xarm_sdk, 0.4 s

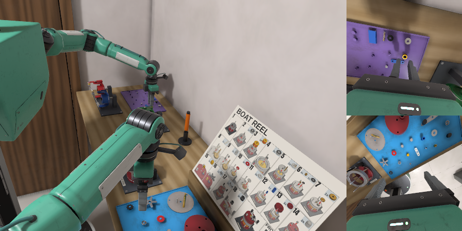R 518 -256 998, 0 0 -100, 0 -100 0, 110. L 529 558 845, -1 0 -100, 36 -93 0, 21. Base. Camera 530 -764 1536, 9 86 -50, 100 -6 8
right.set_servo_cartesian([518.3, -255.7, 998.0, 180.0, 0.2, 0.0])
right.set_gripper_position(850)
left.set_servo_cartesian([529.1, 557.6, 845.0, -180.0, 0.5, 21.1])
left.set_gripper_position(164)
base.move(0.0, 0.0, 0.0)

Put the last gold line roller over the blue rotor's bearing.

right.set_servo_cartesian([517.6, -255.9, 998.4, 180.1, 0.1, 0.0])
left.set_servo_cartesian([537.2, 559.9, 840.4, -179.8, -0.1, 21.0])
